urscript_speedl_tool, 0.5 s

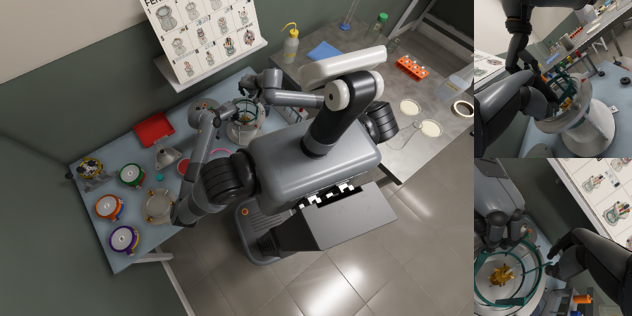R 31 816 679, 2 99 16, -77 -9 63, 3, tips 17 32 123, 25 61 125, 6 43 74, -13 40 67. L -27 861 578, 26 93 26, -68 37 -63, 0, tips 17 -41 122, 24 -52 125, 6 -54 123, -14 -43 57. Base. Camera 1043, -2 92 40, 100 2 0

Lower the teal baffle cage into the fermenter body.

speedl(in_tool([0.000, 0.000, 0.000, 0.00, 0.00, 0.00]), a=5) # right
rq_move(255) # right
set_thumb([0.000, 0.014, 0.001]) # right
set_index([-0.003, -0.020, 0.000]) # right
set_middle([0.000, 0.000, 0.000]) # right
set_ring([0.000, 0.000, 0.000]) # right
speedl(in_tool([0.000, 0.000, 0.000, 0.00, 0.00, 0.00]), a=5) # left
rq_move(255) # left
set_thumb([0.000, 0.000, 0.000]) # left
set_index([0.000, 0.000, 0.000]) # left
set_middle([0.000, 0.000, 0.000]) # left
set_ring([0.000, 0.000, 0.000]) # left
set_base([0.000, 0.000, 0.000])
